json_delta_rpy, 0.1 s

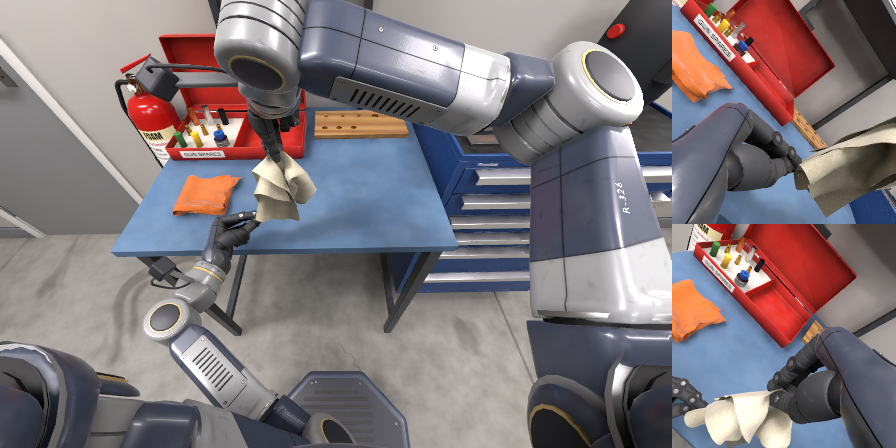R 470 107 1081, 8 2 -100, 96 28 8, 0, tips 14 37 125, 23 47 125, 5 47 124, -10 43 56, -22 42 51. L 439 157 937, 57 -82 -1, -82 -57 0, 0, tips 15 -48 124, 24 -47 124, 6 -48 126, -10 -42 57, -22 -41 51. Base. Head 0 52. Camera 108 0 1340, 61 0 -79, 0 -100 0

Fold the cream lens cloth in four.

{"left": {"position": {"x": -1.9, "y": 2.1, "z": 0.5}}}
